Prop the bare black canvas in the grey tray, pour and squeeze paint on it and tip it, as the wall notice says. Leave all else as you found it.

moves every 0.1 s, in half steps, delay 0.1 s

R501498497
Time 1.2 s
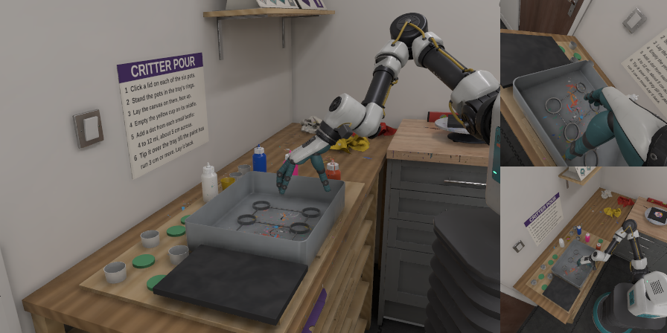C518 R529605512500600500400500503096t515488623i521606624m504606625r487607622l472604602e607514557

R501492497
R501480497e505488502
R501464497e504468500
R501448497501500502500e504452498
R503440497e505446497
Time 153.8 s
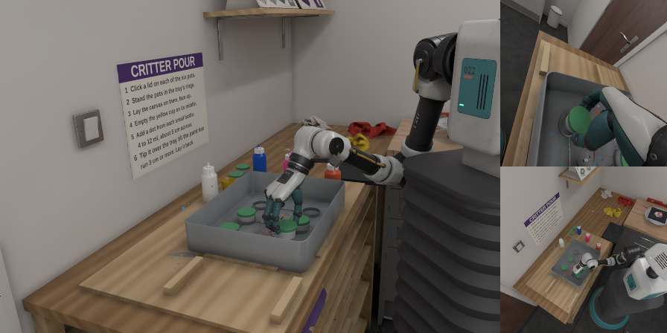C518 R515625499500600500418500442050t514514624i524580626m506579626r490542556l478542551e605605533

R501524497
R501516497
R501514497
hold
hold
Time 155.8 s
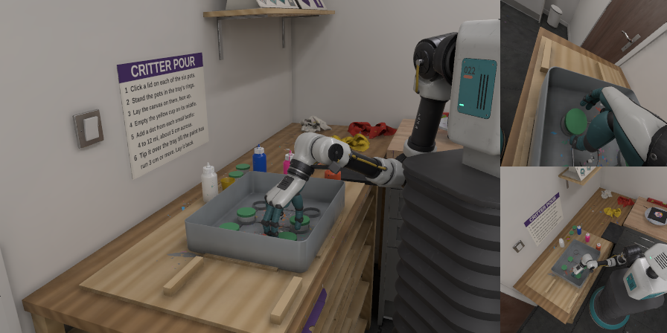C518 R515627499500600500418500442063t515508624i524586626m506586626r490540565l478540558e606605532

R459458541500512500500t500498500i500502500m500502500
R437450564500520500500
R424440579500524500500l500499501
R417434587500526500500
R417432587500526500500
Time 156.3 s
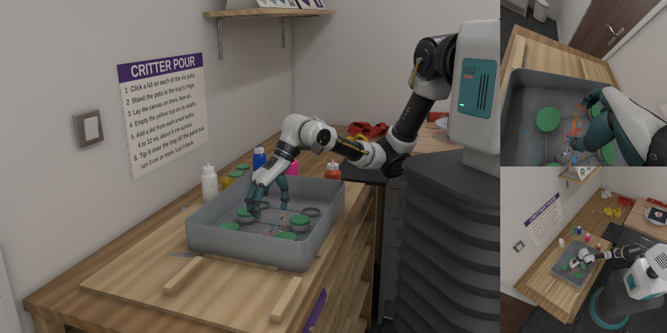C518 R504616511500600500412500452067t515506624i524588626m506588625r490540566l479540559e594595550

R420434585502526499500
R424438579503526501500
R441450562501520502500
R458462543501514502500
R480480523
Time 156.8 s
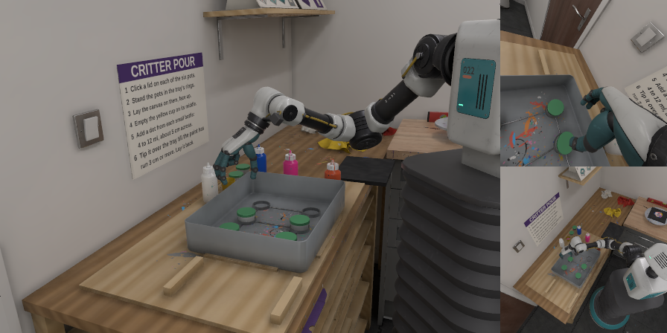C518 R483600533500600500404500473067t515505624i524588626m506588625r490540566l479539560e577578564

hold
hold
hold
hold
hold
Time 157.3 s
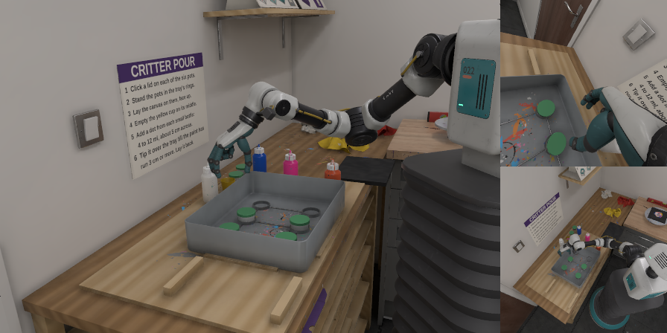C518 R482598535500600500403500475067t515505624i524588626m506588625r490540566l479539560e577578564

B498498500
B495494500
B491489501
B487484501
B484480501
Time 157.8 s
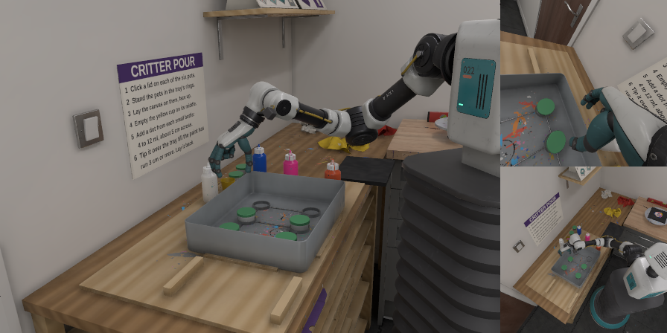C518 R483599538500600501403500475067t515505624i524588626m506588625r490540566l479539560e579577570

B481476501
B478473501
B476471501
B475469501
B474468501
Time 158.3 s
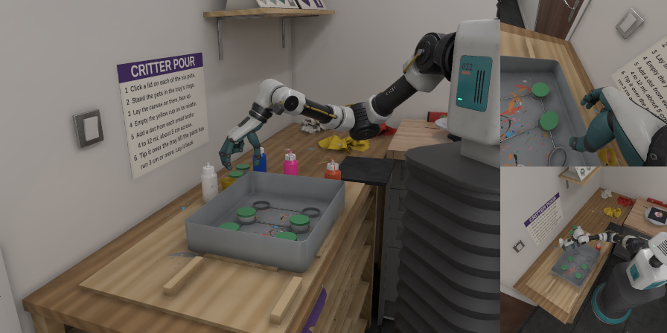C518 R489599552500600500403500474067t515505624i524588626m506588625r490540566l479539560e584578582

B474468501
R501496497 B473467501
B474468501
B475469502
B477471502
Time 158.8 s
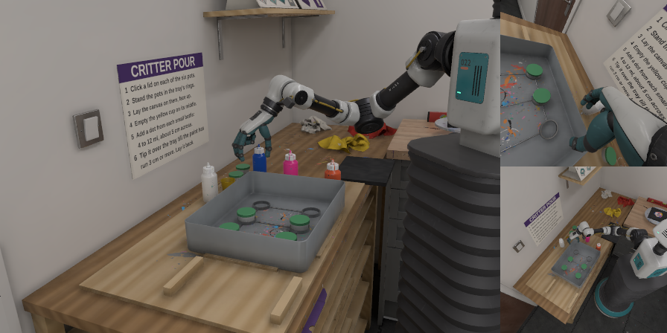C518 R498598573500600500403500474067t515505624i524588626m506588625r490540566l479539560e593578603

B479474501
B481477500
R500498496500502500500 B485481501
B488485501
R497498495 B491490500
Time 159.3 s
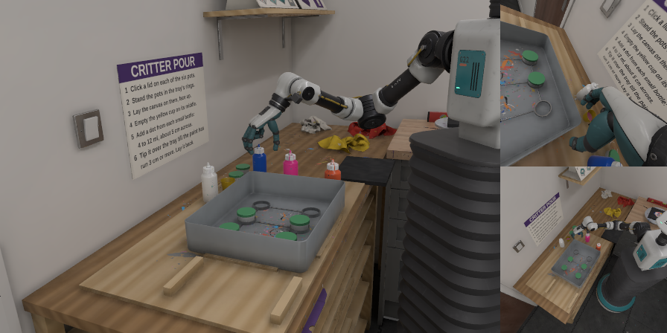C518 R505598588500600500403500474067t515505624i524588626m506588625r490540566l479539560e599578618

B495494500
hold
hold
hold
hold
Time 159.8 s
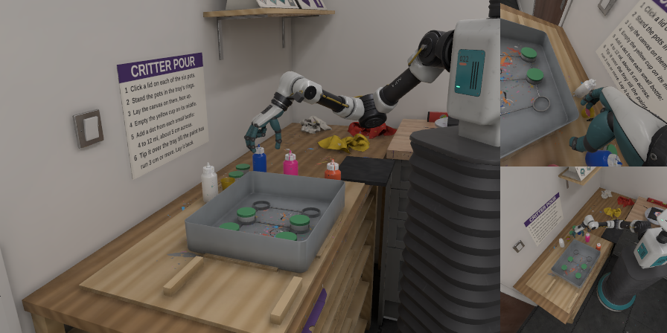C518 R506598591500600500403500474067t515505624i524588626m506588625r490540566l479539560e601578621

hold
hold
hold
hold
hold
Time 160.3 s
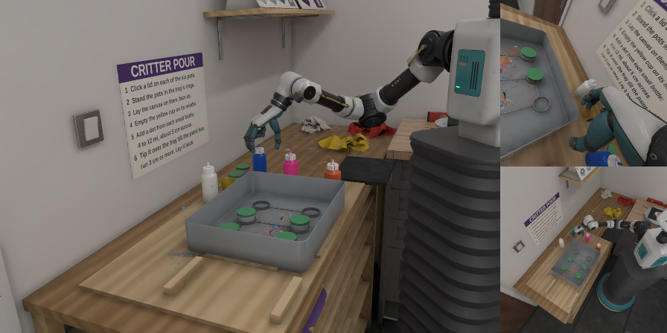C518 R506598591500600500403500474067t515505624i524588626m506588625r490540566l479539560e601578622

R492496526500508500500
R482496557500516500500
R471498590500526500500
R464498609500532500500
R461496617500536500500
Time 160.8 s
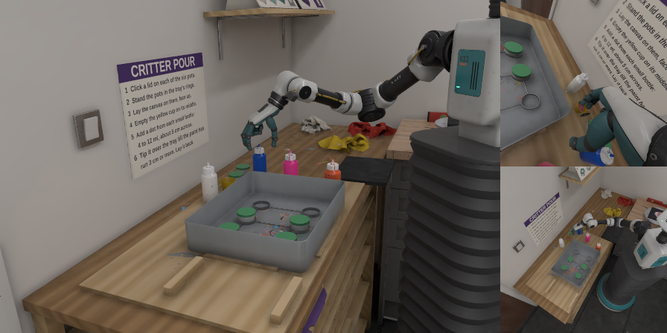C518 R502598601500600500401500484067t515505624i524588626m506588625r490540566l479539560e601573626

R460496619501540502500
R460496619501544502500
R462500619503544501500
R462514614502544499500
R465536606502540499500
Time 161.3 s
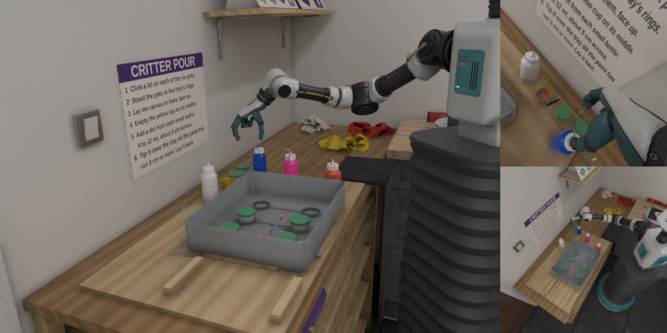C518 R491599635500600500403500522067t515505624i524588626m506588625r490540566l479539560e592568625

R474568578501530502500
R483590550503520501500
R494584520503510501500
R499562503
R503530497
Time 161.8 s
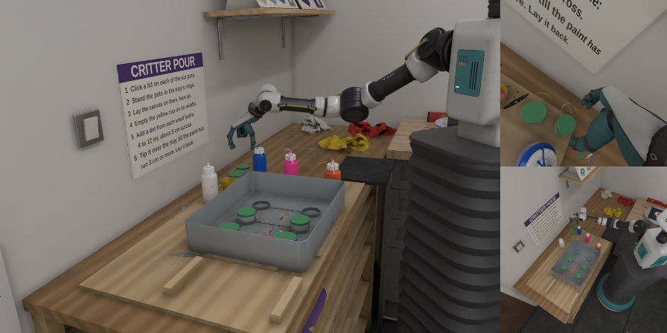C518 R486615650500600499409501541067t515505624i524588626m506588625r490540566l479539560e585572616

R504510494
hold
hold
hold
hold
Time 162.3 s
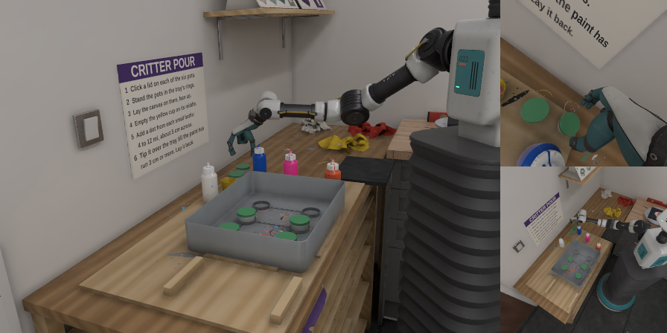C518 R486620650500600500409500541067t515505624i524588626m506588625r490540566l479539560e585573614

hold
R504494498
hold
R504494500
hold
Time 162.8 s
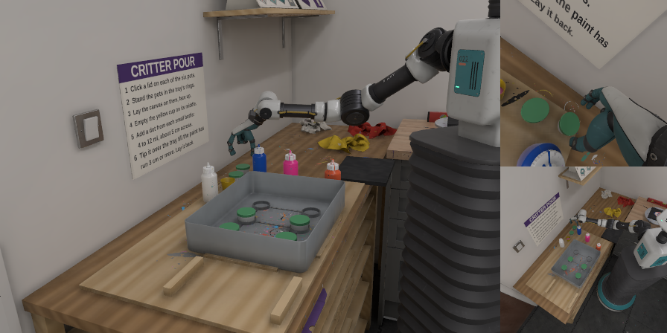C518 R486619650500600500409500541067t515505624i524588626m506588625r490540566l479539560e585573614

hold
hold
R503516497
R501538497
R501552497
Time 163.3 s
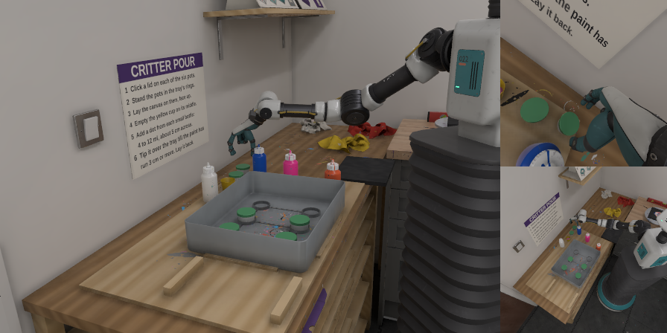C518 R486620650500600500409500541067t515505624i524588626m506588625r490540566l479539560e585573614

R499548498
R501538497
R503526497t500507500i500495500m500494500
R504510498t500513500i500489500m500488500
Ri500489500m500488500
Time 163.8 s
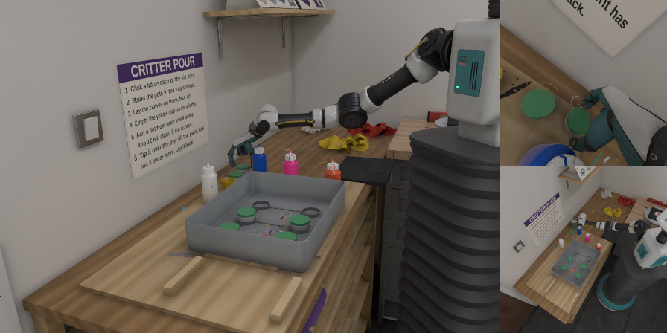C518 R485632650500600500409500541066t515506624i524587626m506587626r490540566l479539560e582575609

Rt500501500i500497500m500497500
Rt500504500r500500499l500500499
Rt501509499i499499499m500498498r500500497l501500497
R503490497t501513499i499497500m500496499
R503468497t501510499m500495499r500500497
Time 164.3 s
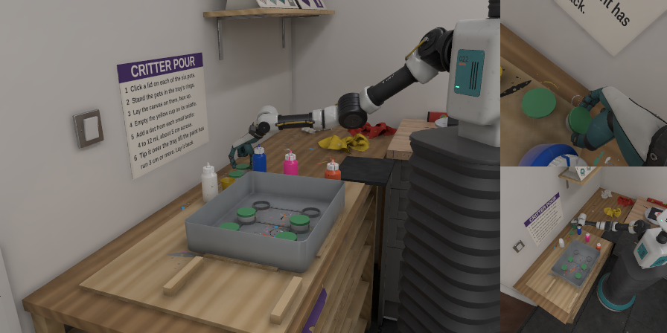C518 R485633650500600500409500541052t515513624i524581626m506581626r490540565l479539559e582575609

R504438498t500511499i500493500m500493499r500500497l501500497
R504404500m500492499
R505380497r500500497
R507370481500496500500t500511499r500500497l500500498
R510376460500490500500
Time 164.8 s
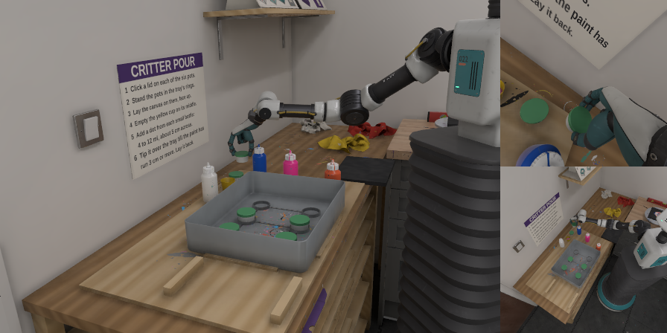C518 R486613650500600500409499541051t515514624i524580626m506580625r491540561l480539555e586571617

R515406423499480498500i499495499r500501497l500501498
R521440392499470498500
R526472369499464498500
R527490362500464500500r499501499l500501499
R525500363497464499500
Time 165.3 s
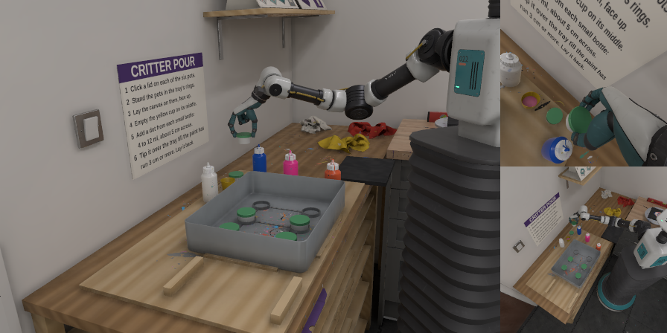C518 R490596627500600501402500520051t515514625i524580625m506580625r491541558l479540552e592572621

R525504363497464499500
R524514366497466499500r500501499l500501499
R524526366500470500500
R522542371500476500500
R522556375500480500500
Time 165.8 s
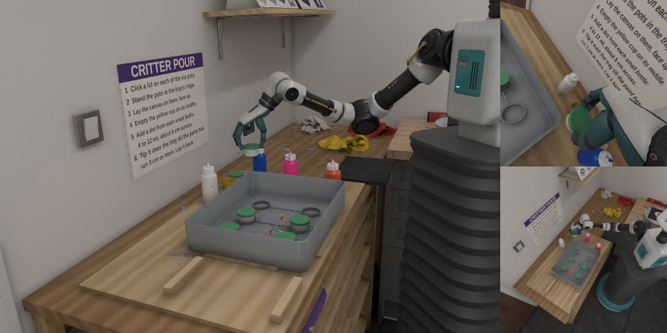C518 R496599597500600500400500494051t515514625i524580625m506580625r490542556l478541551e592583610

R521566387497484499500
R521568396497488499500
R516554420500492500500
R513538441500494500500
R507518468
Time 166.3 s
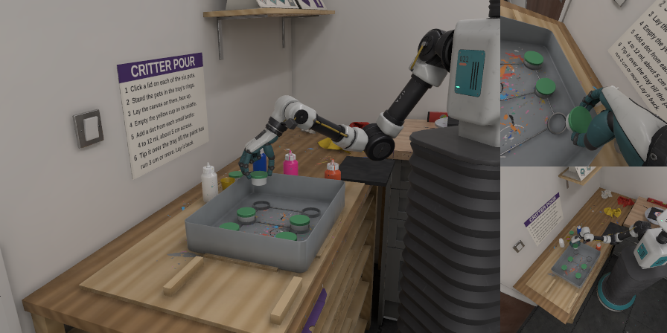C518 R500615569500600500402500482051t515514625i524580625m506580625r490542556l478541551e597597585

hold
hold
hold
hold
R502518499501500502500
